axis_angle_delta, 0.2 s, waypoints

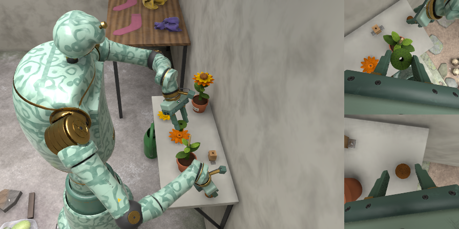R 550 -213 51, 40 18 -90, 39 -92 0, 58. L 431 -39 273, 30 -31 -90, -71 -70 1, 45. Base. Camera 277 -825 1131, 10 70 -71, 99 -10 5

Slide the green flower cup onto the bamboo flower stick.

right position: 0.3 0.1 -0.3; rotation: -0.13 -0.84 -0.53 0.6
left position: 0.0 -2.7 1.4; rotation: -0.62 -0.54 -0.58 0.6; gripper: 3.9
base: 0.0 0.0 0.0
